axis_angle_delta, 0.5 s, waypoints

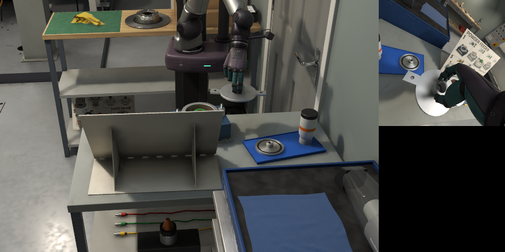R 578 221 180, 0 0 -100, 98 -17 0, 35, tips 15 21 124, 24 71 125, 6 72 125, -10 42 56, -22 41 51. Base. Camera 2093 168 958, -84 -7 -53, -8 100 0

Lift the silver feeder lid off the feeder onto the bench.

position: -2.0 7.4 -9.8; rotation: -0.03 0.00 -1.00 15.4; gripper: 2.0; thumb: 0.3 3.1 -1.0; index: -0.2 -1.6 -0.4; middle: 0.0 -1.6 -0.5; ring: 0.0 0.1 -0.1; little: 0.0 0.1 -0.1
base: 0.0 0.0 0.0
